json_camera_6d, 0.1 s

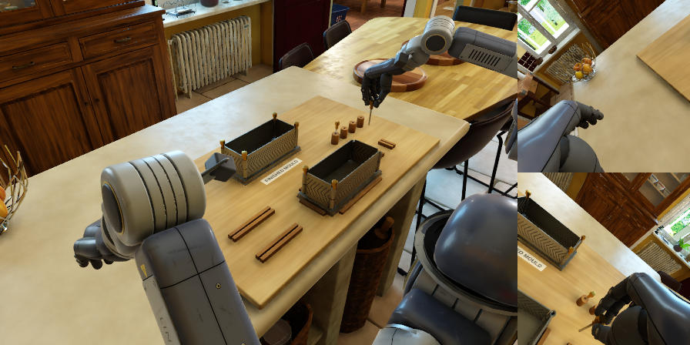R 317 -197 1051, -1 78 63, -72 -44 54, 7, tips 15 36 125, 21 59 126, 4 56 126, -13 51 122, -27 53 109. L -160 135 505, 1 81 59, 75 38 -54, 96, tips 15 12 123, 21 -106 124, 4 -106 125, -13 -107 122, -28 -104 102. Base. Camera 677, -1 -80 -60
{"right": {"position": [0.317, -0.197, 1.051], "rotation": [-0.696, 0.446, -0.563, -0.718, -0.441, 0.539], "gripper": 0.007, "thumb": [0.015, 0.036, 0.125], "index": [0.021, 0.059, 0.126], "middle": [0.004, 0.056, 0.126], "ring": [-0.013, 0.051, 0.122], "little": [-0.027, 0.053, 0.109]}, "left": {"position": [-0.160, 0.135, 0.505], "rotation": [0.661, -0.451, 0.600, 0.750, 0.385, -0.537], "gripper": 0.096, "thumb": [0.015, 0.012, 0.123], "index": [0.021, -0.106, 0.124], "middle": [0.004, -0.106, 0.125], "ring": [-0.013, -0.107, 0.122], "little": [-0.028, -0.104, 0.102]}, "base": [0.000, 0.000, 0.000]}

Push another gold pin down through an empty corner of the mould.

{"right": {"position": [0.332, -0.168, 1.014], "rotation": [-0.696, 0.443, -0.565, -0.718, -0.446, 0.535], "gripper": 0.000, "thumb": [0.016, 0.043, 0.122], "index": [0.021, 0.054, 0.124], "middle": [0.004, 0.054, 0.125], "ring": [-0.013, 0.051, 0.122], "little": [-0.027, 0.053, 0.109]}, "left": {"position": [-0.160, 0.136, 0.505], "rotation": [0.661, -0.453, 0.599, 0.751, 0.385, -0.537], "gripper": 0.096, "thumb": [0.015, 0.012, 0.123], "index": [0.021, -0.106, 0.124], "middle": [0.004, -0.106, 0.125], "ring": [-0.013, -0.107, 0.122], "little": [-0.028, -0.104, 0.102]}, "base": [0.000, 0.000, 0.000]}
